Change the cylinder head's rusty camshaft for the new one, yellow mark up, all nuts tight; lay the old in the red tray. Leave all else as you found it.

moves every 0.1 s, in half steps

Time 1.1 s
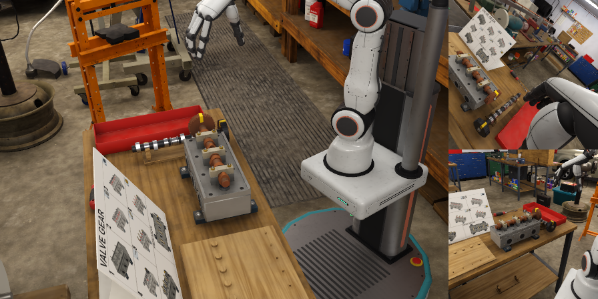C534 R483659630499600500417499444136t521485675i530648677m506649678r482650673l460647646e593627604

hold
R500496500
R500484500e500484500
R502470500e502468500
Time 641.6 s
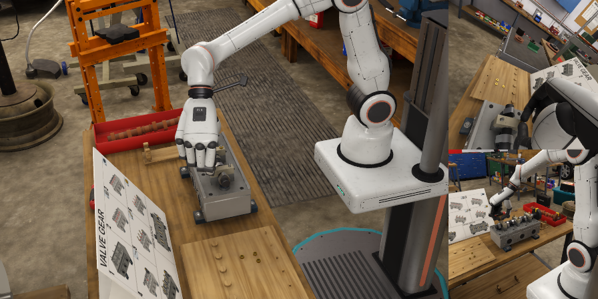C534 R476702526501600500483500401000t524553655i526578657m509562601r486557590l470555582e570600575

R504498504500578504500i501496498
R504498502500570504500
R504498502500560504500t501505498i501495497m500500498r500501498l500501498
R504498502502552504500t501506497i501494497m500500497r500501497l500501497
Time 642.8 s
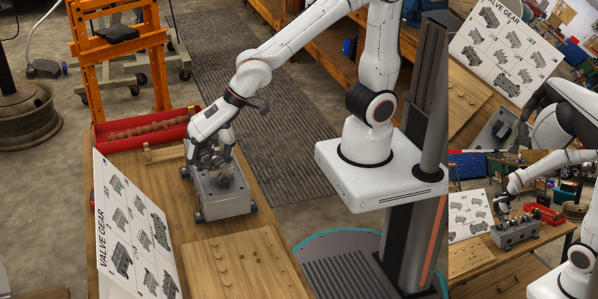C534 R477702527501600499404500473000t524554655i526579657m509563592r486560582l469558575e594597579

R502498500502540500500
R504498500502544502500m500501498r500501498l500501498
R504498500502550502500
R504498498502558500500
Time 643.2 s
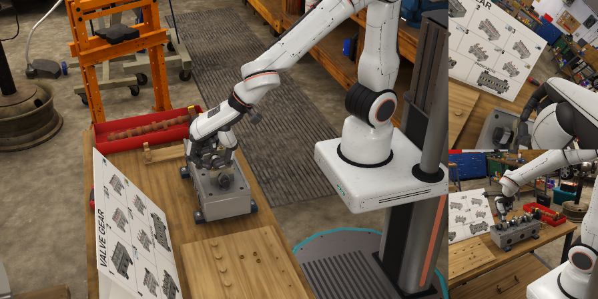C534 R477702527500600499400500507000t524554655i527578657m509564589r486561580l469559572e592597578

R504500498502570500500
R506500496502578500500
R506500496502582500500
R504500496502584498500
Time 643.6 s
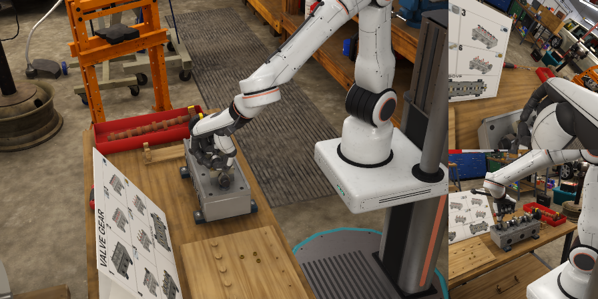C534 R478702527499600498420500561000t524554655i527579657m509564589r486561580l469560572e583598571

R504500494502586498500
R504502494502588498500
R502500494502592498500
R502500494502596496500
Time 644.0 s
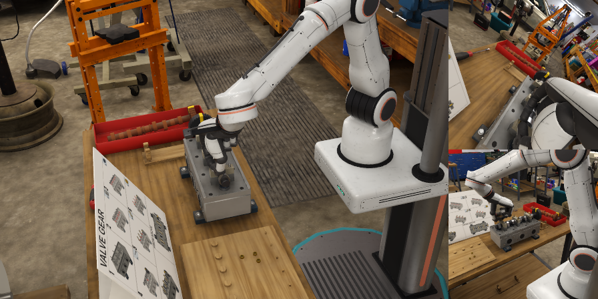C534 R478702526499600499476500597000t524554655i527579657m509564589r486561580l469560572e567603557

R500500496500598496500
R500500496498600498500
R500500496500604498500
R498500498500602498500
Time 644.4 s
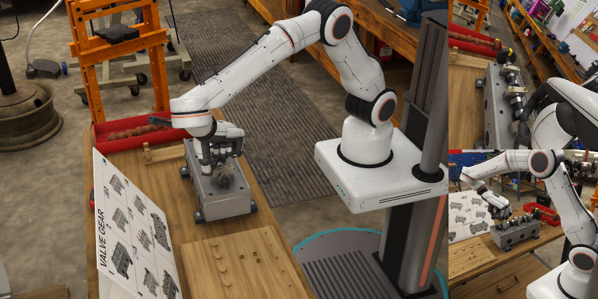C534 R478702525500600500550500587000t525554655i527579657m509564589r486561580l469560572e550614550

R498500498498604500500
R498500498498602500500
R498500500498596498500
R498500500496594500500
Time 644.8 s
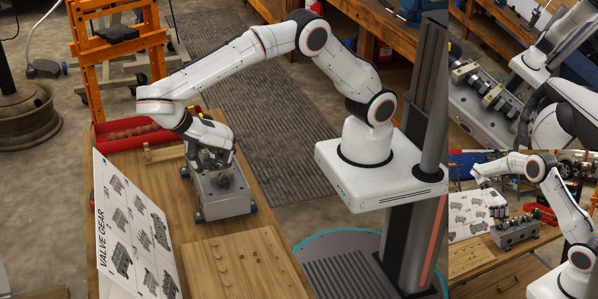C534 R478702525500600501596500528000t525554655i527579657m509564589r486561580l469560572e539620553

R498500502496590500500
R500500502496582500500
R500500502496550500500
R502500502496516502500
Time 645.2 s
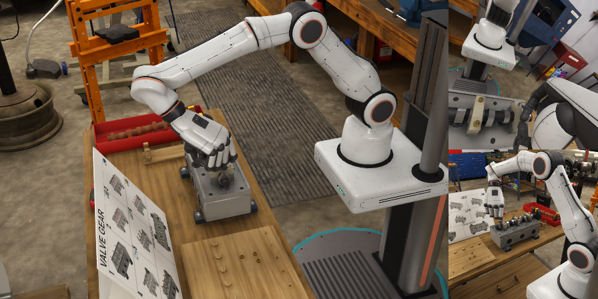C534 R477702525501600500596499472000t525554654i527578657m509564589r486561580l469560572e539617561

R502500502498502502500
hold
R502500502498498500500t501508497i501492496
R502498502498490500500t500503499i500497499
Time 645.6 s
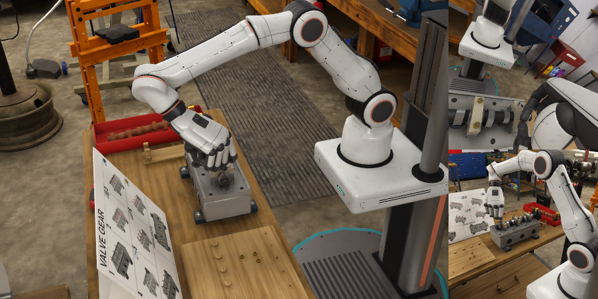C534 R477702525500600499596500472000t525554654i527578657m509564589r486561580l469560572e539617561

R502498502500478500500t500499500i500501500
R504498502500452500500t500498500
R504496502500426500500t500497500i500503500
R504496500502410500500t500497500i500503500
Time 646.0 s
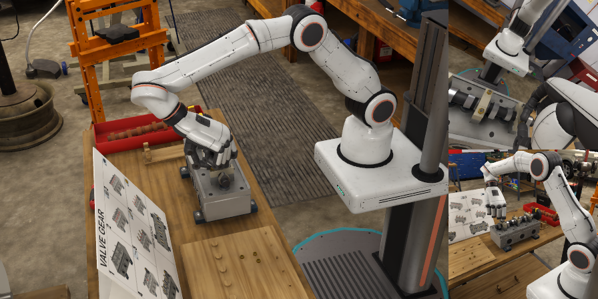C534 R477702525500600498600500506000t524552655i527579657m509564589r486561580l469560572e539619557

R504498500502402500500i499504500m500498507r500499502l501497504
R504500500502398500500m500499508r500497509l500498504
R504500502504396500500m500500508r500498507l501497508
R506498502504394502500i499501500m500500508l501499505
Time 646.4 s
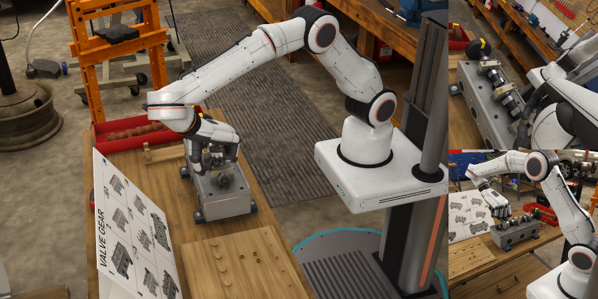C534 R478702525501600498568501574001t524550655i526583657m509563597r486558587l469557577e545616550

R504498504502394502500m500500503r500500503
R504496504502396502500m499500503r500500503l500500502
R502496504502396502500m499500503l500500502
R502496504502398502500m500499505r500500503l500500502
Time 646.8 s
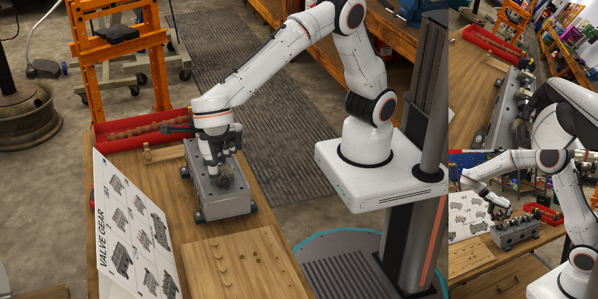C534 R478702526501600499494501600002t524550655i525584657m509563602r486558590l469556581e562606554

R502496504502402502500m500500503r500500503l501500502
R502494504500406502500m500500502l501500502
R500494504498408502500r500499502l501500502
R498494504498412502500
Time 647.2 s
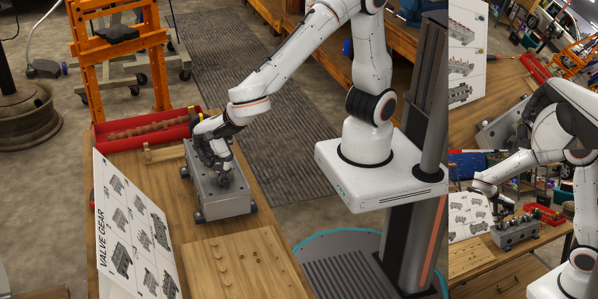C534 R478702527502600500429501571002t524550655i525585657m509562605r486558593l470556584e578599567

R498494504498414502500
R498494504496420504500
R498496502496426502500
R498496502496434502500
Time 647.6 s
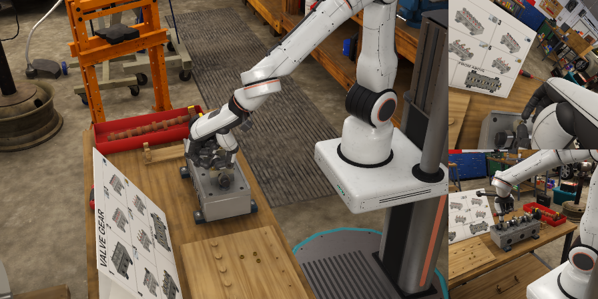C534 R477702527502600501401502516002t524550655i525585657m509562605r486557594l470556584e590597577

R498496502496446502500
R500496502496452502500
R500496502498458502500
R498496502498462502500
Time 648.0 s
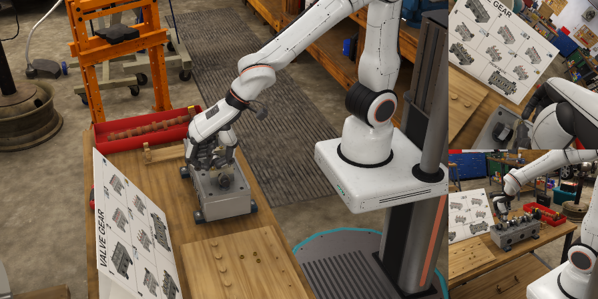C534 R477702527501600501402501478002t524550655i525585657m509562605r486557594l470556584e593597579

R498498502496466502500
R498498502496466500500
R500498500498466500500
R498496500498466500500
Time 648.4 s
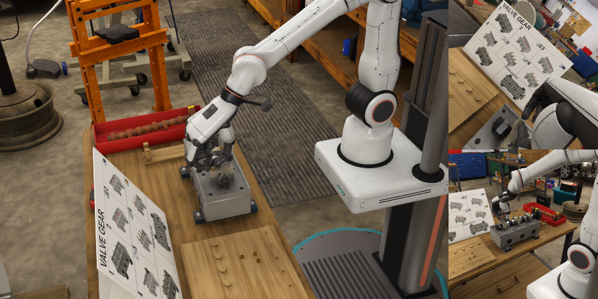C534 R477702527500600501412501453002t524550655i525585657m509562605r486557594l470556584e592597579

R498498500498464500500
R500498500496460500500i501499499
R500498500496456500500
R498496500498448500500
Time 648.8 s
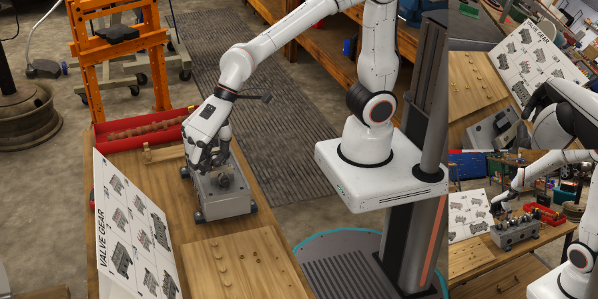C534 R477702526499600501430500429001t524550655i526584657m509562605r486557594l470556584e588597578

R498498500498444498500i499500500
R498498500498436498500
R500498500498426498500
R500500500498418498500
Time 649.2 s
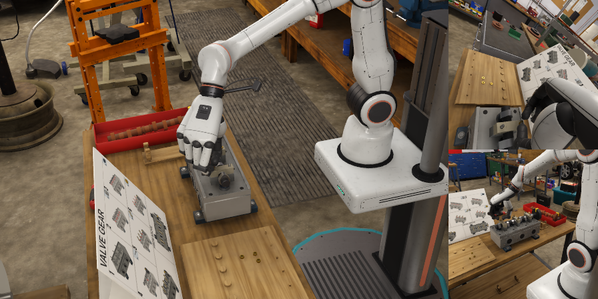C534 R476701526498600500473500404001t524550655i525584657m509562605r486557594l470556584e575599576

R500502498498414496500
R500502498500408496500
R500502498500406496500
R500500498500426496500
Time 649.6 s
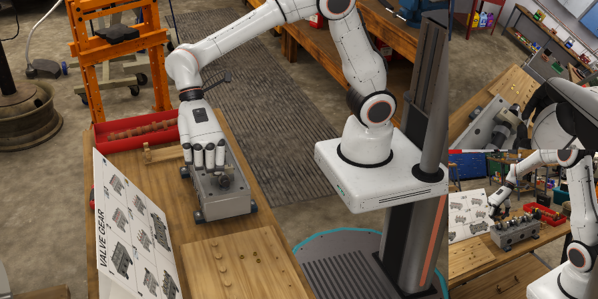C534 R476702525498600499540500408001t524550655i525584657m509562605r486557594l470556584e556605572

R500500500500466496500
R502498500502492496500
R502498502i501499500
Rm499500500
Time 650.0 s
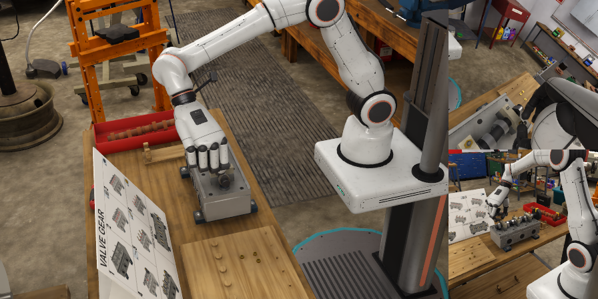C534 R476702525499600500554500416001t524550655i525584657m509562605r486557594l470556584e551608570

Rt500505500i501495500
R502498502500504500500
R502498502500510500500i500495500m501500500
R502498502500516500500t500499500i500495500
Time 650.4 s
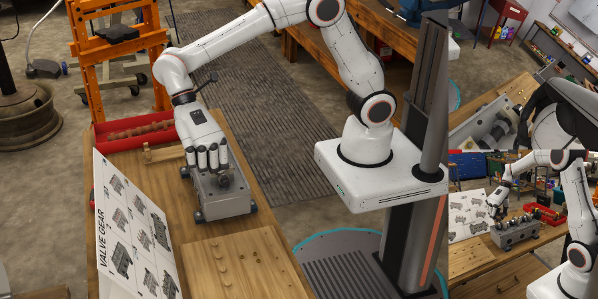C534 R476702525500600500550500414000t524553655i526580657m508562605r486557594l470556584e552607571

R502498502500524500500i500495500
R502498502498536500500t501502498i500497498
R500498504498554502500t500504498i500497497m500500498r500500498l500500498
R500498506500570502500t501505498i501497498m500500497r500500497l500500497
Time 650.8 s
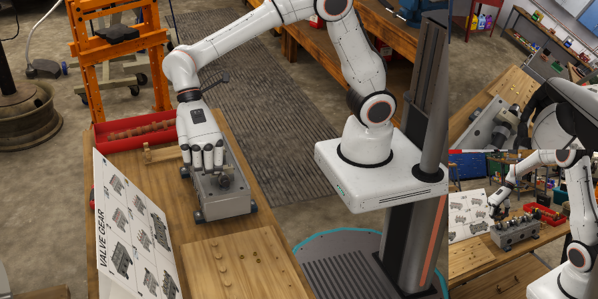C534 R476702525501600500524499403000t524553654i526578656m509562605r486557593l470556584e558604573

R502498506500580502500t501506498i501496498m500500496r500500496l500500497
R502498504500586504500t501506498i501495498m500500496r500501497l500500497
R504496504500582504500i501494498m500500496r500501497
R504496502500574504500t501507497i501494497r499501497l501501498
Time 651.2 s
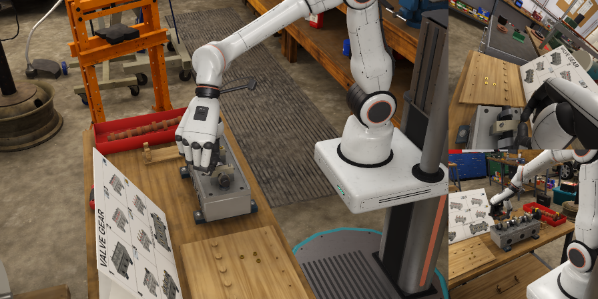C534 R476702526501600500464500407000t524553655i526578657m509562600r486558589l469556580e576598576

R504498502500566504500i501493497m500500498l501501498
R504498502500556504500t501508496i501493496m500500498r500501498
R504498500500548504500
R504498500502544502500t501509495i501491495m500500498r500501498l500500499
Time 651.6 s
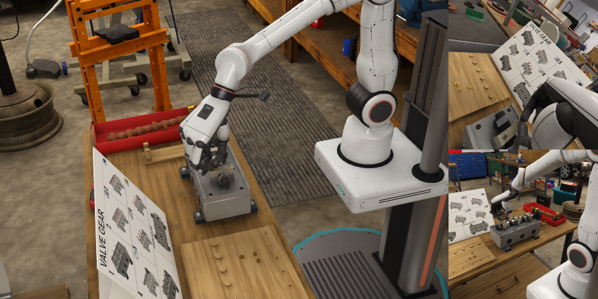C534 R476702527501600499427500432000t524553655i526578657m509562597r486559586l470557578e588597577

R504498500502540502500
R504498500500538502500t502511495i502490495m500500498r499501498l500500498
R504498500500536502500
R504498500502534502500
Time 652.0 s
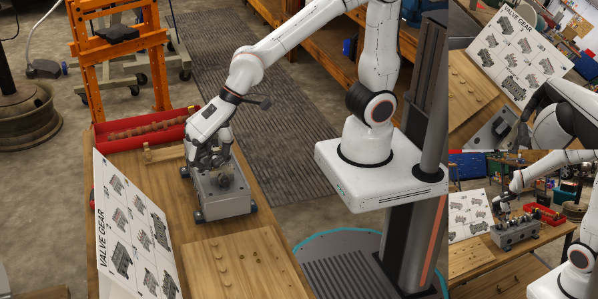C534 R476702527500600499410500457000t524554655i526578657m509562595r486559584l469557577e593597579

R504498500502532500500t502512494i503488494m500501498r500500498l501501499
R504498500502534500500
R504498500502538500500t502513493i502487492m500501498r500501498l501501498
R504498498502540500500
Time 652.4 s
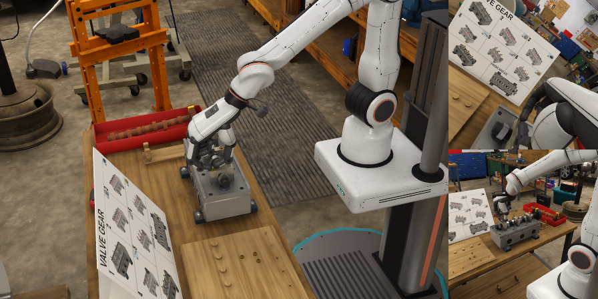C534 R477702527501600499402500482000t524554655i528578658m509563593r486560583l469558575e594597579

R504498498502544500500t502514492i501486491m500500498r500501498
R502498500502550502500
R504498500502560502500t503515492i503485491l500501499
R506498500502574500500
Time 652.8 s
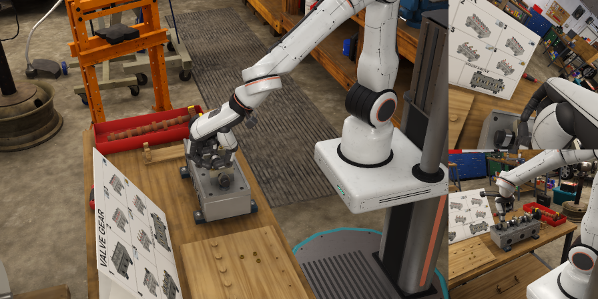C534 R477702527500600499402500521000t524554655i526578657m510563591r486560581l469559574e590597577

R506500498502582500500t503516491i504484490m500501498r500501498l500501499
R506500498502584500500
R504500496502582498500
R502500496502582498500
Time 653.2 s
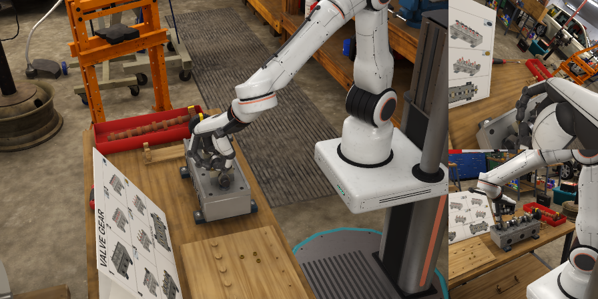C534 R478702527499600499433500575000t522555655i537574656m510564589r486561580l469560573e578599567

R502500496502584498500t506517491i492487492l500500499
R502500500502584498500
R502500504500584496500t504514493i494492495
R502500506500584496500t504514493i495492495
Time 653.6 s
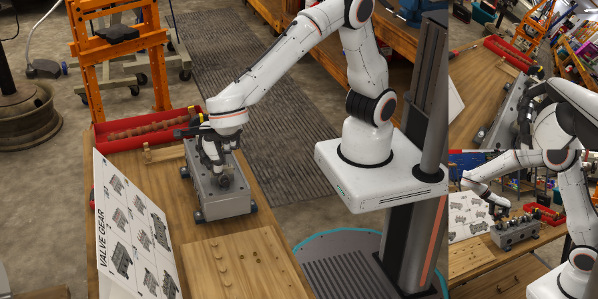C534 R478702525499600500491500600000t522560653i532571654m510564589r486561580l468560572e563605555

R504502502500584498500i497490495l501500500
R514504502498586498500i502488493
R516502500498586498500t507515493
R514502498498586498500
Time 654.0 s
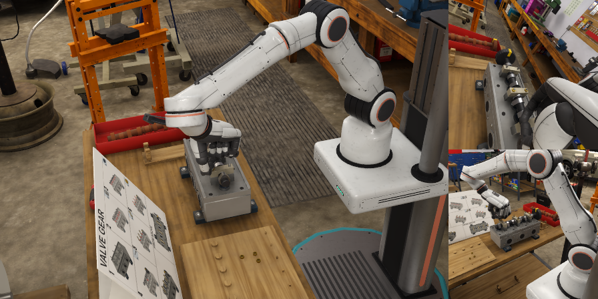C534 R476702526499600500552500586000t519558653i527570655m510564589r486561580l469560572e549614550

R514502494498586498500i502488493
R512502492498586498500t507516493
R512502492498584500500
R508502492498584500500t507517493
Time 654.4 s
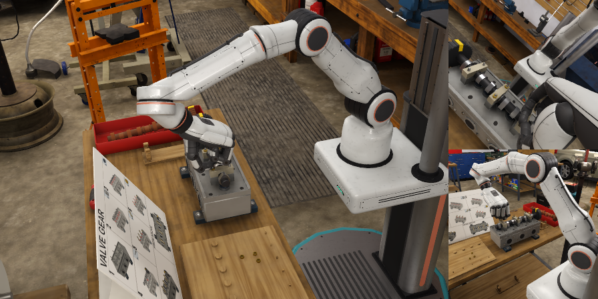C534 R477702526499600500593500537000t520558653i529569655m510564589r486561580l469560572e540619553

R506504492498584500500i501489493
R506504492498584500500
R506502490496566500500
R506502486496532500500
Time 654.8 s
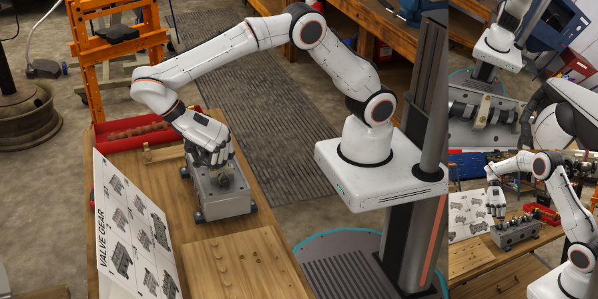C534 R477702527500600501599500484000t519558653i527570655m510564589r486561580l469560572e539618560

Rt507513495i501492495l501500501
Rt508517493i503488493m500499501r499500501l501499501
Rr499500500
R506488480498490500500t507515494i502490494m500499502r500499501l501499501
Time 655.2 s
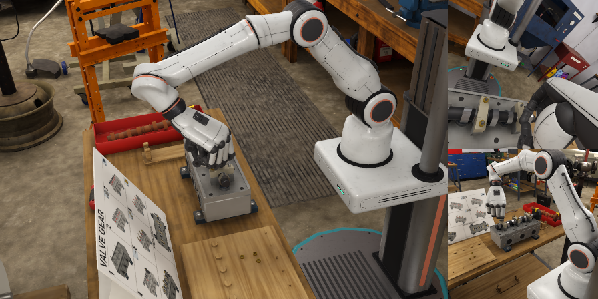C534 R477702527500600500597500476000t519558653i527570655m510563590r485561580l469559573e539617561

R512460472498476500500t507506497i501499497m500498504r500497504l501498503
R520450458500454500500t505495500i499510500m499499511r500497510l501498508
R526470456502430500500t504491501i497513501m499500509r500498506l501498510
R530494454502412498500t504491502i498510502m499500509r500499504
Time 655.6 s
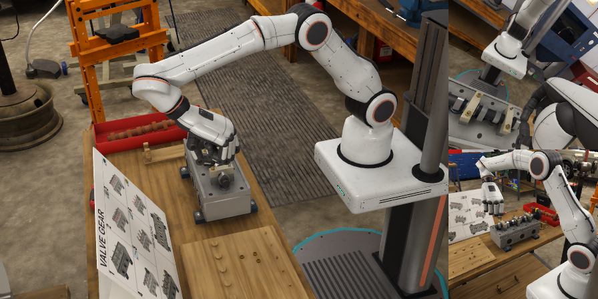C534 R480695519500600498600501510000t523555653i527579655m509562599r486558588l470556580e541618555

R532500450502402500500m500500503r500500503l501499504
R536498446502396500500m500500503
R536498446504392500500m500500503r500500503l500500501
R534502448504392500500r500500503
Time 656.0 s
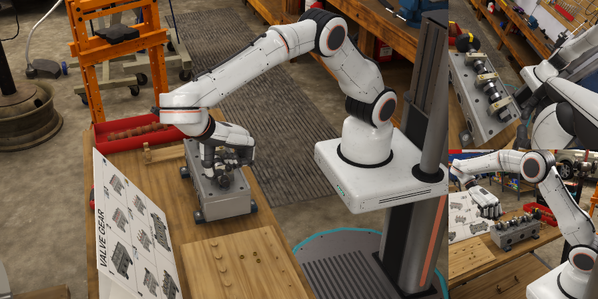C534 R487695508500600498564501577002t524549655i526583657m509562604r486557591l470555584e549616544

R532508452502392500500
R530516456500394500500
R526524462500400502500
R524532466500402502500
